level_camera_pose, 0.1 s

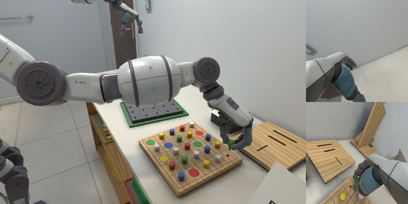R 248 422 508, 0 100 1, 77 1 -64, 10, tips 22 44 153, 33 74 154, 9 74 154. L -139 172 1278, 0 100 0, -77 0 -64, 119, tips 22 14 152, 30 -130 154, 6 -130 154. Camera 512, -1 47 88, 100 3 0
R562605377500600501577501436010t500500500i500500500m500500500 L465543569500600500423500436119t500500500i500500500m500500500

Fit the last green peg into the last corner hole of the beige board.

R562605377500600501577501436000t500510497i499496499m500494497
